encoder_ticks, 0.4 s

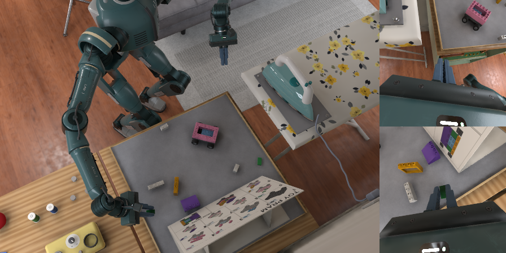R joints 98 71 -115 41 -34 70 -80, 517 -609 66, 53 40 -75, 60 -80 0, 15. L joints 73 48 -64 124 -108 69 23, 453 72 129, 42 -50 -75, -77 -63 -1, 3. Torso joints 239. Base. Camera 779 -800 1391, -21 38 -90, 86 51 1
3168,2861,740,2512,1664,2840,1138,15,2881,2590,1317,3459,816,2837,2313,3,239,0,0,2048

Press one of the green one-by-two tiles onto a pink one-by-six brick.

3343,2956,708,2837,1455,2725,1435,0,2882,2590,1318,3459,817,2838,2313,7,238,0,0,2048
